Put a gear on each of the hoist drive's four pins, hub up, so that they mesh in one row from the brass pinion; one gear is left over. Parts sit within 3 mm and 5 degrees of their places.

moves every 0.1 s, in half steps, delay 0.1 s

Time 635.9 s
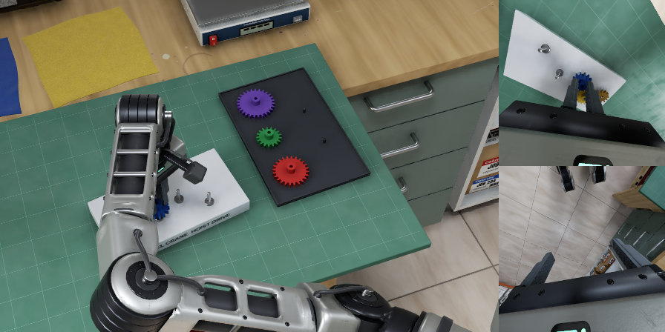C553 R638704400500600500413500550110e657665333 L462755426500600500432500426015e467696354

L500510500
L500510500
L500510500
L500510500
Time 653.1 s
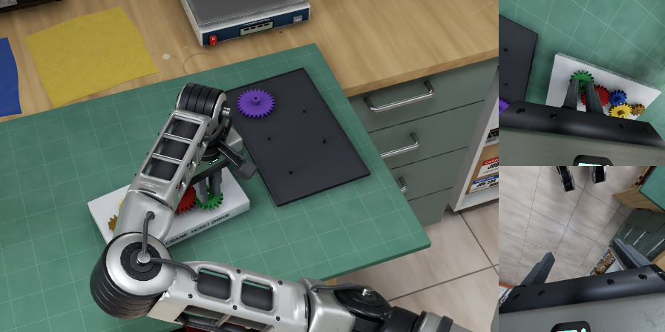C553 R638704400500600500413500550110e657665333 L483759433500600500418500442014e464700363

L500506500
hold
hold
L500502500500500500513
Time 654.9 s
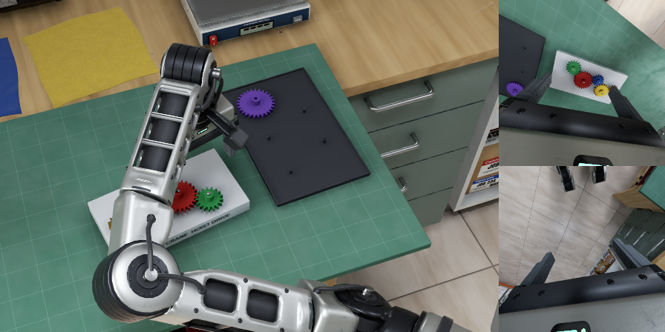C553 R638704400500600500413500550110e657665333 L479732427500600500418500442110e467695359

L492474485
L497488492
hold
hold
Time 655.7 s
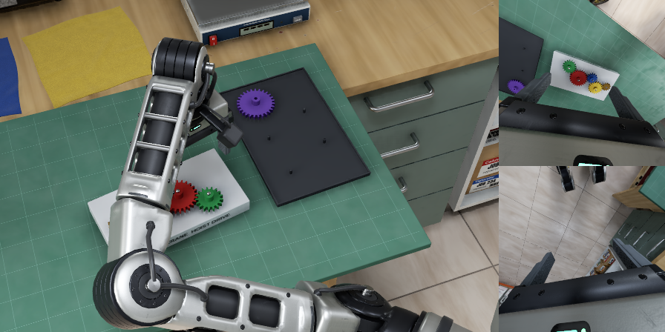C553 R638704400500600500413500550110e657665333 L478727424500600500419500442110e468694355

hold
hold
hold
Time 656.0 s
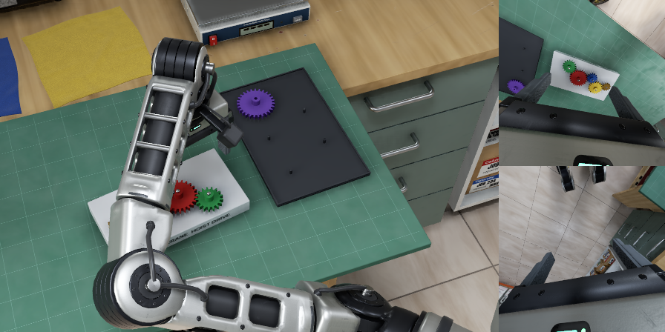C553 R638704400500600500413500550110e657665333 L478727424500600500419500442110e468694356

hold
hold
hold
hold
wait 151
done
